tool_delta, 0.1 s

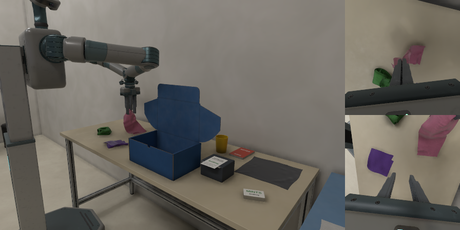R -279 331 1511, 0 100 0, 72 0 69, 44. L -325 351 1737, 2 100 -1, 91 -2 -41, 2. Base. Camera 528, 0 23 97, 100 0 0

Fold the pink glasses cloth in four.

R500500500500500500500 L492495471502500480499
